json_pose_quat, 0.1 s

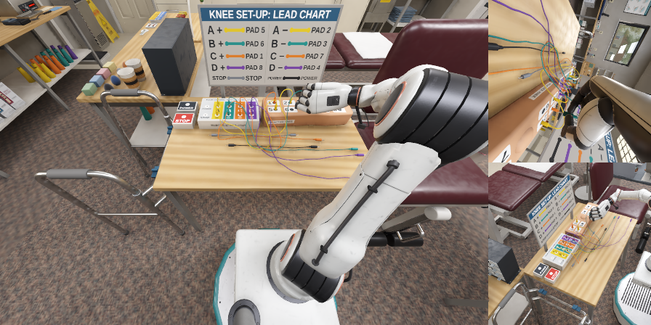R 680 -104 161, 87 26 -43, -31 95 -4, 0, tips 25 54 155, 26 79 156, 9 63 90, -14 61 80, -31 60 73. Base. Head 0 54. Camera 14 155 625, 58 0 -81, 0 -100 0
{"arm": {"position": [0.680, -0.104, 0.161], "rotation": [0.531, -0.142, 0.832, 0.067], "gripper": 0.000, "thumb": [0.025, 0.054, 0.155], "index": [0.026, 0.079, 0.156], "middle": [0.009, 0.063, 0.090], "ring": [-0.014, 0.061, 0.080], "little": [-0.031, 0.060, 0.073]}, "base": [0.000, 0.000, 0.000], "head": [0.001, 0.951]}

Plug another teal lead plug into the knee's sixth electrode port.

{"arm": {"position": [0.712, -0.084, 0.150], "rotation": [0.564, -0.113, 0.815, 0.075], "thumb": [0.027, 0.072, 0.144], "index": [0.030, 0.061, 0.146], "ring": [-0.015, 0.061, 0.080], "little": [-0.030, 0.059, 0.073]}}
